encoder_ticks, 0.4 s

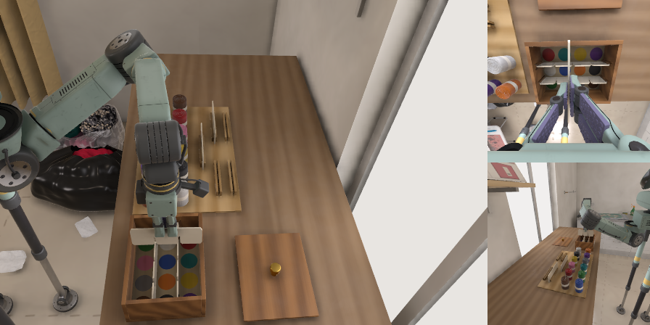R joints -37 114 70 114 60 97 -82, 578 -177 170, 0 1 -100, -2 -100 -1, 2. Torso joints 580. Base. Camera 627 -675 887, 13 68 -72, 99 -10 8
1623,3342,2845,3348,2732,3153,1118,2,580,0,0,2048

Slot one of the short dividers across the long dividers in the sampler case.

1643,3309,2849,3367,2759,3150,1071,0,580,0,0,2048
